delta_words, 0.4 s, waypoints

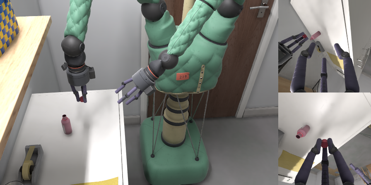R -231 708 809, 0 100 -1, 22 1 98, 20. L -66 697 795, -73 66 -16, 64 75 14, 60. Camera 845, 0 64 77, 100 0 0

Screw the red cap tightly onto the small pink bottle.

R left 63 up 2 near 59 ccw 14 close 20 L left 85 down 39 near 19 tipaway 0
